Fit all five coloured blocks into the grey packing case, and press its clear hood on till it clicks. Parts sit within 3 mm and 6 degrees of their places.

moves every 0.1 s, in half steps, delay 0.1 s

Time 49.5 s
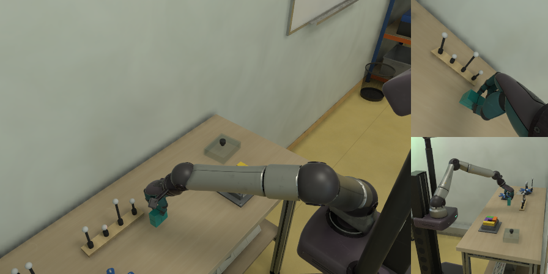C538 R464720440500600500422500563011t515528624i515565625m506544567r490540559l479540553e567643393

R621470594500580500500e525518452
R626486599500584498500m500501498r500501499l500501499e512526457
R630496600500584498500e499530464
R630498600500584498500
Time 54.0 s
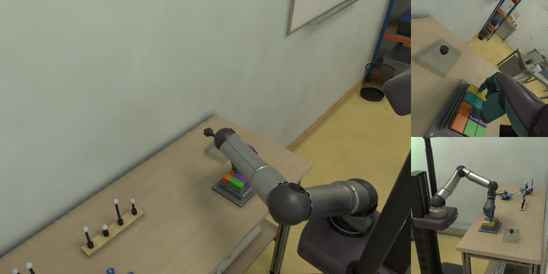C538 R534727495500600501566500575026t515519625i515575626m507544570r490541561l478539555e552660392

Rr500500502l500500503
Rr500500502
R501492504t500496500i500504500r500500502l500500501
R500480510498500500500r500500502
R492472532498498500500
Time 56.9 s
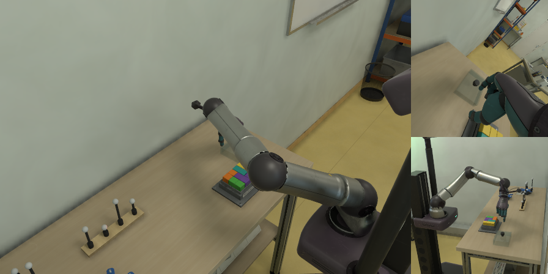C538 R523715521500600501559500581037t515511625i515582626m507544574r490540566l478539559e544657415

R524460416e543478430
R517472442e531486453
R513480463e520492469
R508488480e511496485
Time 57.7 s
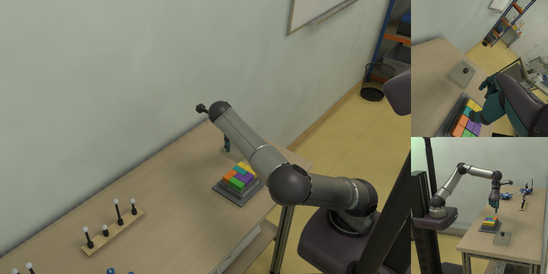C538 R527707504500600500559500580037t515511625i515582626m507544574r490540566l478539559e553652400

R506504511t500504500i500496500
R509508525t500505500
R515518546500502500500t500503500
R520526567t500506499i501494499
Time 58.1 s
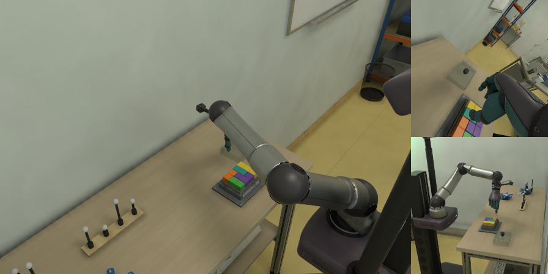C538 R528708506500600500559500581032t515515625i515579626m507544574r490540566l478539559e552653402

R525536593500504500500t499500500i500500499
R529542613500504500500t500499500i500501500
R533546622500506500500
R532550620t500499500
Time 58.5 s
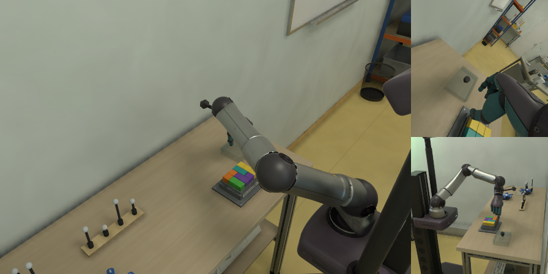C538 R531714521500600499561500579030t515516624i515578625m507544574r490540566l478539559e547654412

R529546604502504502500
R525542583502504502500e474530573
R517534556
R511526535
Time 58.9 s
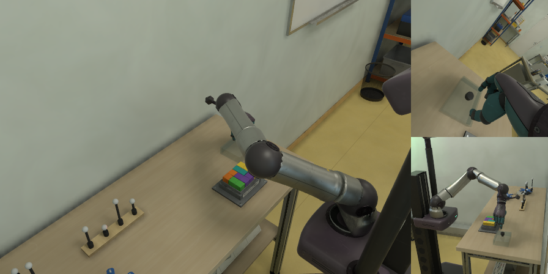C538 R535722538500600499563500578031t515515624i515579625m507544574r490540566l478539559e541658428

hold
R505506507
hold
hold
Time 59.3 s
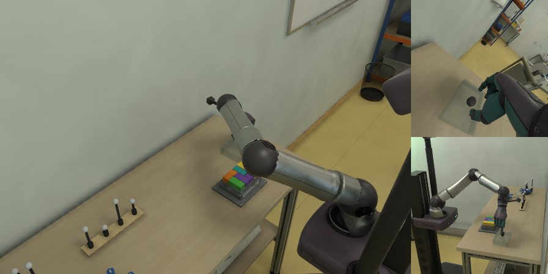C538 R536724541500600500563500577031t515515624i515579625m507544574r490540566l478539559e540660432

hold
R504516499t500505500i500495500
R504532499
R504546499t500505500i500495500
R504548501t500504500i500495500
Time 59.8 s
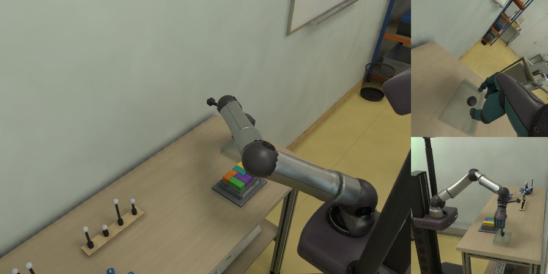C538 R536726541500600500563500577026t515518624i515575625m507544574r490540566l478539559e539661432

R504542499t500504500i500495500
R504532499t500504500i500495500
R504520499t500504500i500495500
Rt500504500i500495500
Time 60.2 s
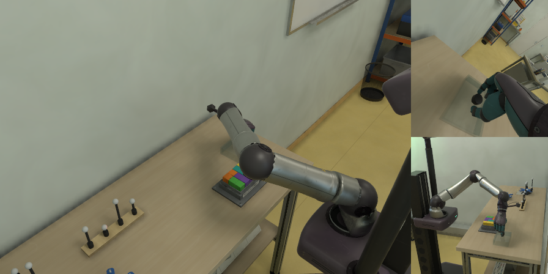C538 R536734541500600500563500577019t515523624i515569626m507543574r490540566l478539559e538663432

Rt500505500i500494500
Rt500505500i500494500
Rt500505500i500499500
Rt500504499i501494498
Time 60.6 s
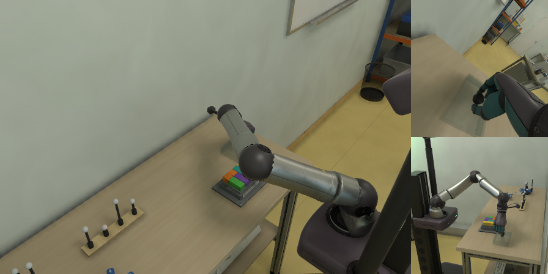C538 R537735541500600500563500577012t515527625i515565626m507544574r490540566l478539559e538664432

Rt501509497i502488496m500500498r500501498l501501498
Rt501515495i503483494m500500497r500500497
R502494502t501516495m500500497l501501497
R502490502m500500497r500500497
R502476500m500500497r500500497l500500498
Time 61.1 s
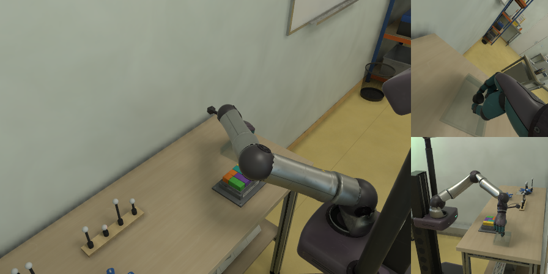C538 R537735541500600500563500577010t515528624i516563625m507544572r490540563l479540557e538664432

R504456497m500500497l500500498
R501432485m500500497r500500497l500500498
R502408467
R500402437500502500500t502515496m500500497r500501497l500501498e529462439
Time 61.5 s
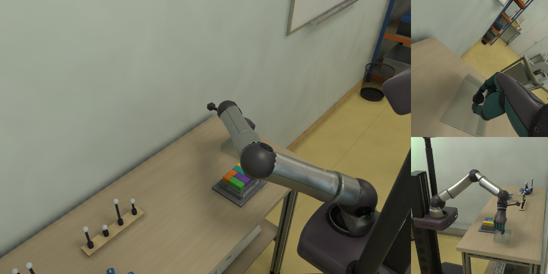C538 R536729540500600500563500577010t515529624i516563625m507544568r490540560l479540554e539661431

R499416404e533466412
R498442376m500500497r500501498l500501498e537476389
R496466358500502500500
R497484352
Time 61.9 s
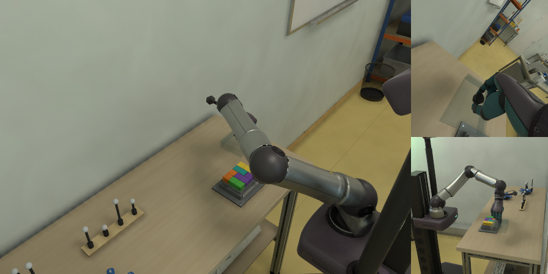C538 R536715527500600500564500577010t515529624i516563625m507544565r490541558l478541552e544655418

R497496352498504500500m500501499r500501499l500501499
R497502364
R497508382
R498510411500502498500
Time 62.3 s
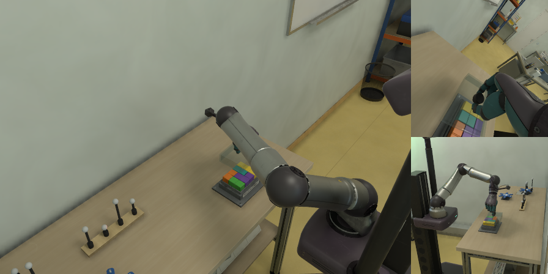C538 R534714503499600500565500576010t515529624i516563625m507545563r490542556l478542551e553654398

R500512441
R502510467
hold
hold
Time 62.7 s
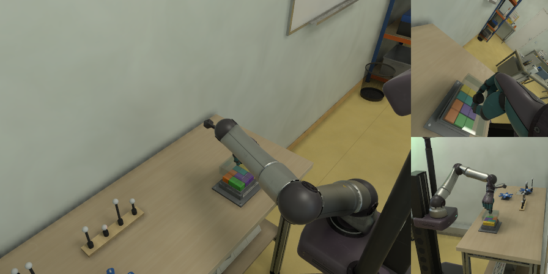C538 R534715491500600500566500575010t515529624i516563625m507545563r490542556l478542551e558656389

R502500498
hold
hold
hold
Rt503516496i501485496r500501499
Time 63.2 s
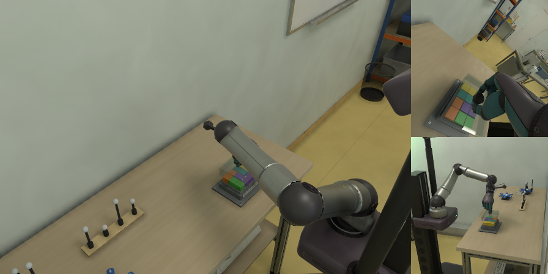C538 R534716490500600500566500575010t515529624i516563625m507545563r490542556l478542551e558656389

R504500501498502500500
R506506499498504500500
R506510499
R504514499
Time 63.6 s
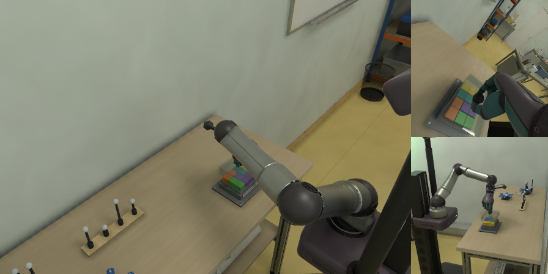C538 R534717490500600499567500575010t517529624i515563626m507545563r490543556l478542551e557656389

R504518501
R504522501t500514496
R504528501
R504532499
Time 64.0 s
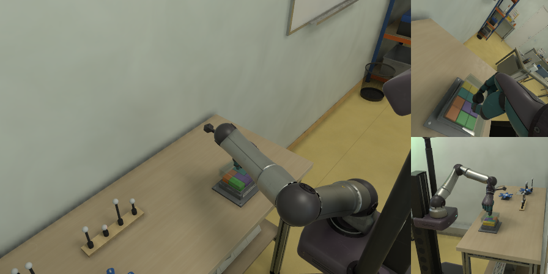C538 R534720490500600499567500574010t517529624i515563626m507545563r490543556l478542551e557657389

R502532500e489520498
R502528500
R502522500
R502522500
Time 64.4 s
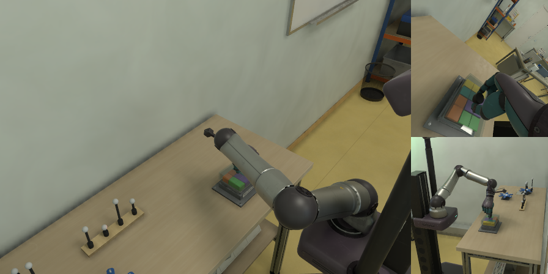C538 R534724490500600500567500574010t517528624i515563625m507545563r490543556l478542551e555659389

hold
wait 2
R500516498
R500508498
R500498498
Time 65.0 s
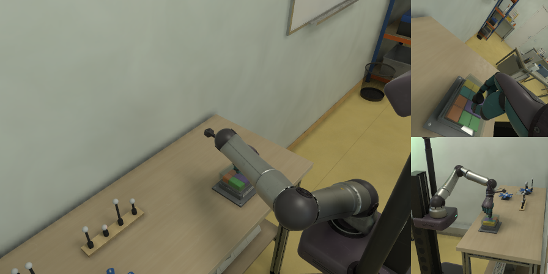C538 R534724490500600500567500574010t517528624i515562625m507545563r490543556l478542551e555660389

R502490500
R502484500
R502482500i503484495
R502486500
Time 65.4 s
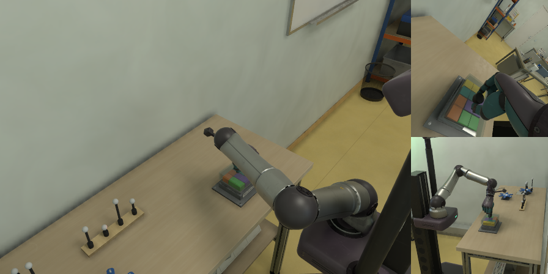C538 R534723490500600499567500574010t516528624i515563626m507545563r490543556l478542551e556659389

hold
hold
hold
R504496501501498504500
R506498501503498505500
